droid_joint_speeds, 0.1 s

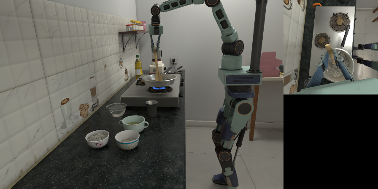R joints -39 27 -44 82 0 72 -110, 567 -11 383, 11 -32 -94, -94 -34 0, 20. Torso joints 445. Base. Camera 333 1489 501, 22 -93 -29, -97 -21 -6

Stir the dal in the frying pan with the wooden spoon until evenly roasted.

[0.02, -0.04, 0.06, 0.04, 0.03, 0.11, -0.11, 1.00, 0.000, 0.000, 0.000, 0.00]
